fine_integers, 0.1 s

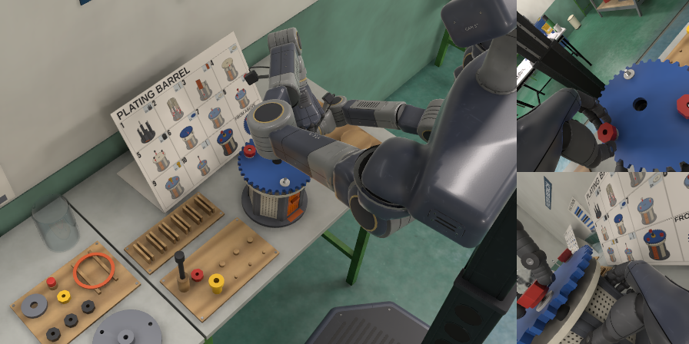R 456 -35 85, -39 91 -14, 92 39 0, 87, tips 15 -8 124, 21 94 126, 4 94 126, -12 94 122, -28 91 108. L 423 -54 182, 0 0 -100, 91 -41 0, 24, tips 15 -27 124, 24 -66 126, 6 -65 125, -10 -43 56, -22 -42 51. Base. Camera -102 819 1331, 37 -50 -78, -79 -61 2
45628,-3462,8491,-9855,-14930,-8559,8663,1501,-768,12436,2061,9387,12581,417,9403,12623,-1249,9378,12158,-2805,9148,10836,42261,-5445,18223,-26403,-16988,53,2396,1535,-2651,12418,2412,-6595,12565,584,-6499,12517,-1015,-4323,5571,-2203,-4224,5091,0,0,0

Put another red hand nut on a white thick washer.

45623,-3489,8501,-9867,-14934,-8536,7177,1552,2057,12740,1984,7571,12636,413,8652,12504,-1212,8970,12187,-2801,9176,10891,42282,-5434,18215,-26452,-16917,11,2849,1535,-2351,12418,2412,-6895,12565,584,-6799,12517,-1039,-4292,5513,-2163,-4220,5089,-20,9,-2
